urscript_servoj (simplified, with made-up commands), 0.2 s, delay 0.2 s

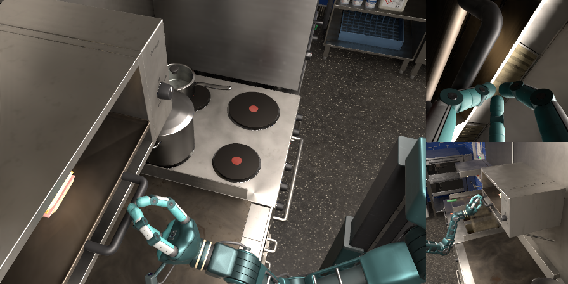R joints 68 45 109 -27 -56 12, 233 -581 1536, 0 -64 77, 0 77 64, 7, tips 0 -11 153, 10 6 152, -10 6 152. Torso joints 768. Camera 554 -345 2187, -61 -18 -77, -29 96 0
servoj([1.1851, 0.7779, 1.9086, -0.4706, -0.9779, 0.2041])
rq_move(243)
set_thumb([0.000, -0.011, 0.153])
set_index([0.010, 0.006, 0.152])
set_middle([-0.010, 0.006, 0.152])
set_torso([0.768])

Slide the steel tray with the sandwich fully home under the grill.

servoj([1.2105, 0.8164, 1.7928, -0.4651, -0.9052, 0.2318])
rq_move(238)
set_thumb([0.000, -0.015, 0.153])
